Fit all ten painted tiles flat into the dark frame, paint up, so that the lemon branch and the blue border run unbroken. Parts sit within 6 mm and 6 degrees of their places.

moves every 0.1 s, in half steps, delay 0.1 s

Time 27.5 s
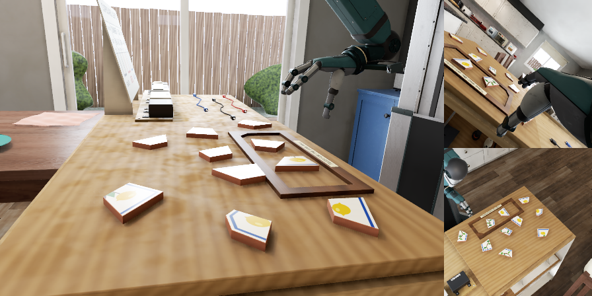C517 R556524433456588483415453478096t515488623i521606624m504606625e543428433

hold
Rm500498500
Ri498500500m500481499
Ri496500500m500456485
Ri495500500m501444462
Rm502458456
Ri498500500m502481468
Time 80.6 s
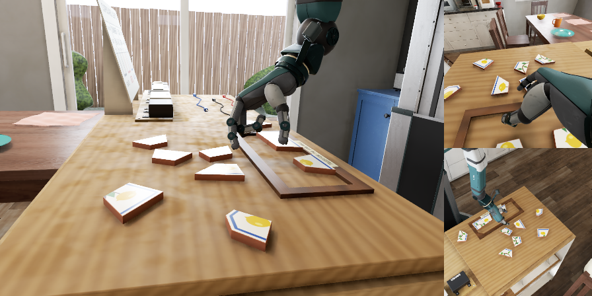C517 R522533381499575434406522526043t515507625i515587625m506544574e551402411

R496522509500502500500
R493524519500506500500
R489514532500508500500
R485500542499510502500
R478486539498510506500
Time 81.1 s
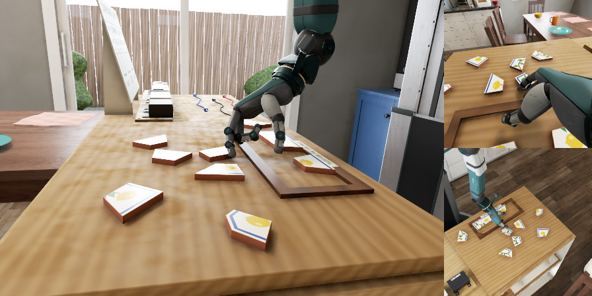C517 R520538386496575434407522530043t515507625i515587625m506544574e548406415

R468480530495508513500
R448488529490510526500
R434500530486510535500
R443508524487508532500
R460508519491506522500
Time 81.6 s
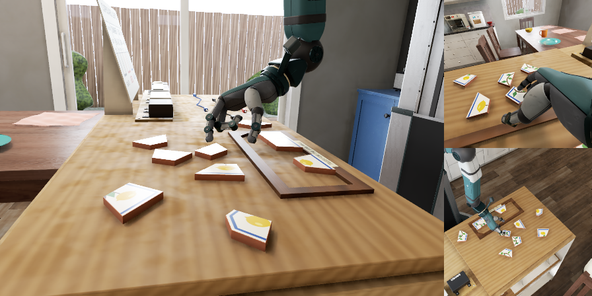C517 R507535394476567429407506537043t515507625i515587625m506544574e545414422

R480504512496504511500
hold
R499500504499500502500
hold
hold
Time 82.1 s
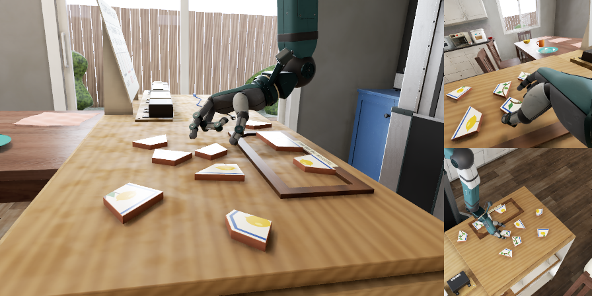C517 R503536396470562428408500538043t515507625i515587625m506544574e544417424

hold
R502510494t500503499i500494500
R501522492500498500500
R500526494t500504500i500494501
R501522496t500505500i500495500
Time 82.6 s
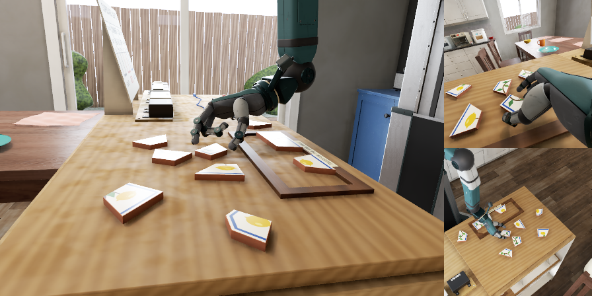C517 R503539395470562428407500538038t515510624i515581625m506544574e545421423

R501512498i500495500
R500504500i500495500
Rt500504500i500495500
Ri500495500
Rt500504500i500495500
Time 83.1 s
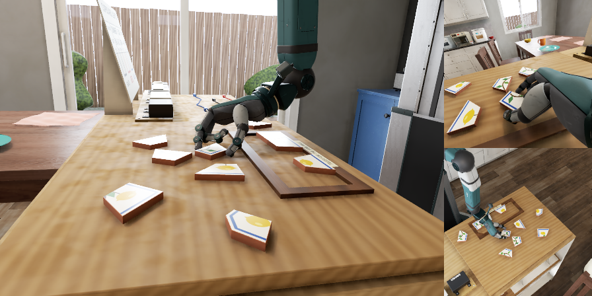C517 R503541394471562427407500538029t516515624i515574625m506544574e545423423

Rt500504500i500495500
Rt500505500i500495500
Rt499502500i500497500
Rt499505500i500495499m500500498
Rt499503500i500496499m500500497
Rt499505500i500494499m500500497
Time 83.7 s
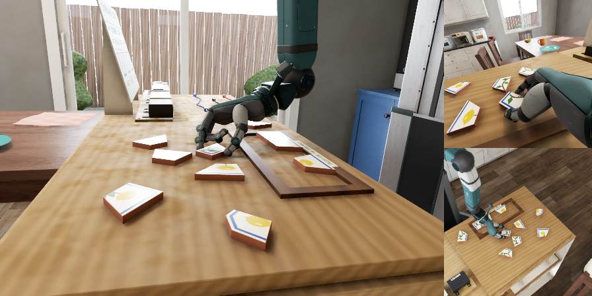C517 R503541395470562428407500538025t516517625i515571626m506544573e545423423

Rt500505499m500500497
R500500500503500499500m500500497
R498500499508496497500
R498498499517492494500
R495496496534482490500
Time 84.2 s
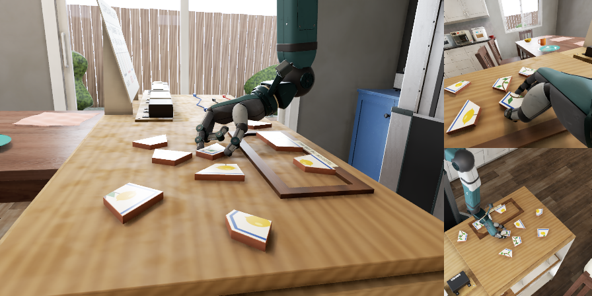C517 R503541395473566430407500536025t516517624i515571626m507544569e545420423

R494494493548470487500
R495494491555460487500
R496496490556454490500
R496496490553450496500
R497496490548448500500
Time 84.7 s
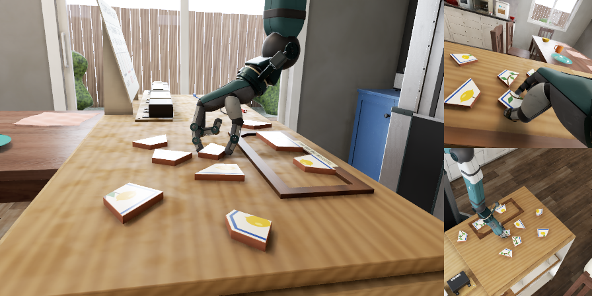C517 R503540394498593462400499503024t517517624i515571626m507544569e545406422

R499492493540452503500
R501484492530462506500
R511472489516476504500
R524466484504490501500
R550470466494496498500
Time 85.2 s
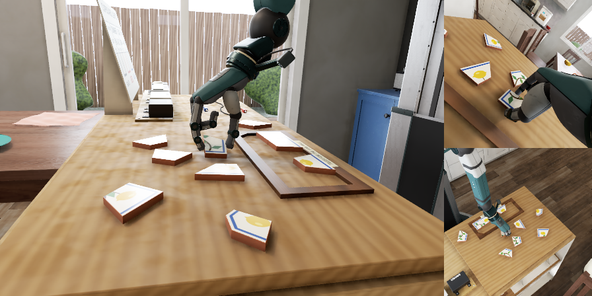C517 R504536393503599489405500469024t516518624i515571626m507544568e547398419

R577480449490496498500
R594488438486496497500
R603494431485496494500
R606502428485494494500
R606508430485492494500
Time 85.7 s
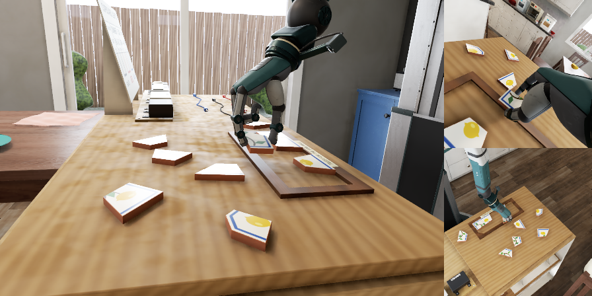C517 R527532378507597479406499465024t516518624i515571626m507544568e556395406

R592514438487492495500t499505500
R574516450490494494500t499506500i501494499m500500499
R547514469493496495500
R523510486
R509506495t501504499i501495499
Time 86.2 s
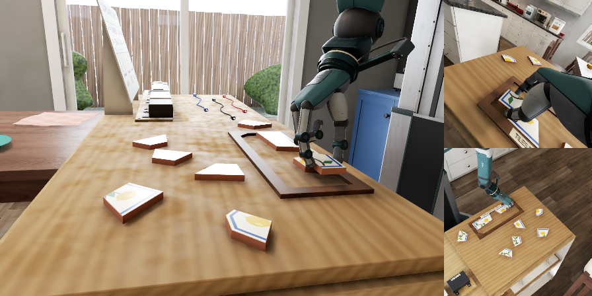C517 R546536366513595471408500460024t514518625i515571626m507544568e564399396

R503502497
hold
hold
hold
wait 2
R498502499501502498500
